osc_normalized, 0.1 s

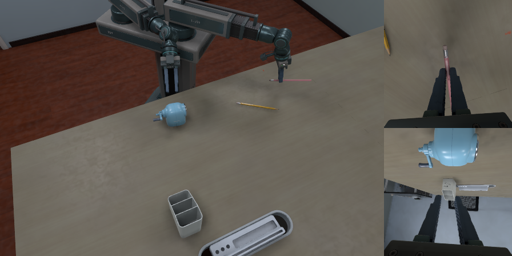R 419 306 186, 76 42 -49, -48 88 0, 26. L 30 705 71, -10 21 -97, -91 -42 0, 8. Camera 1070 695 958, -53 -24 -81, -42 91 0

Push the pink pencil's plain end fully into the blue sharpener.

[0.002, 0.009, -0.053, -0.045, 0.063, 0.000, 0.35, 0.032, -0.024, 0.000, -0.001, 0.000, -0.078, 1.00]
